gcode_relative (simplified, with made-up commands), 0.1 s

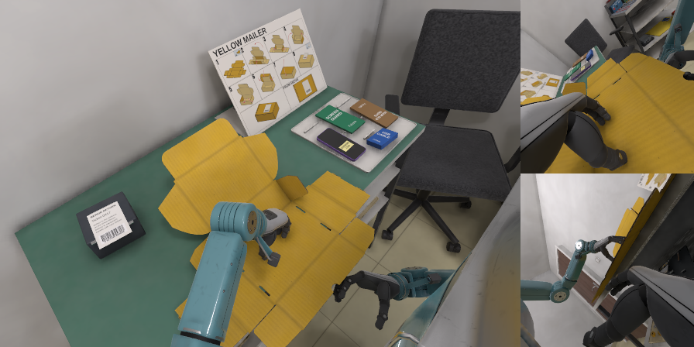R 232 -32 760, -20 94 26, 97 15 21, 79, tips 15 0 125, 21 94 125, 4 94 125. L 456 5 820, -1 5 -100, -19 98 6, 60, tips 15 -10 124, 21 -84 125, 4 -85 125. Base. Camera 181 267 1471, 52 -45 -73, -70 -71 -6

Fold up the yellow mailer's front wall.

T1 G91 G1 X7.5 Y2.4 Z8.3 A0.1 B-0.9 C-1.7 S79.0
T2 G91 G1 X-0.3 Y-0.3 Z-2.8 A0.0 B0.0 C0.0 S60.0
